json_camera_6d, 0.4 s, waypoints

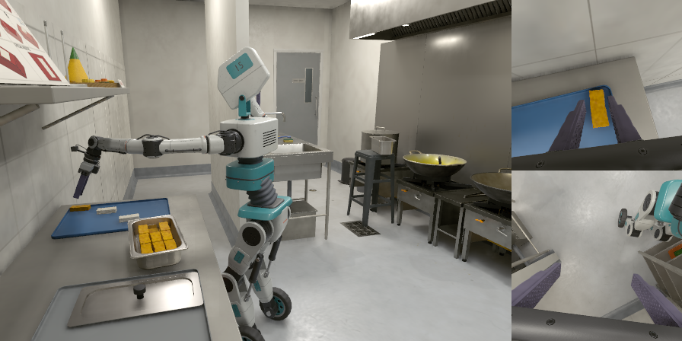R -13 -392 2200, 1 97 23, -42 22 -88, 128. L -824 109 1595, -40 91 13, -20 -23 95, 41. Base. Camera 555, -1 -97 -23
{"right": {"position": [-0.013, -0.392, 2.200], "rotation": [0.907, 0.092, -0.411, -0.421, 0.215, -0.881], "gripper": 0.128}, "left": {"position": [-0.824, 0.109, 1.595], "rotation": [-0.894, -0.358, -0.270, -0.197, -0.226, 0.954], "gripper": 0.041}, "base": [0.000, 0.000, 0.000]}

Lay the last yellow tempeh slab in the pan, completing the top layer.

{"right": {"position": [-0.013, -0.392, 2.201], "rotation": [0.907, 0.092, -0.411, -0.421, 0.215, -0.881], "gripper": 0.128}, "left": {"position": [-0.826, 0.155, 1.605], "rotation": [-0.893, -0.360, -0.269, -0.196, -0.226, 0.954], "gripper": 0.041}, "base": [0.000, 0.000, 0.000]}
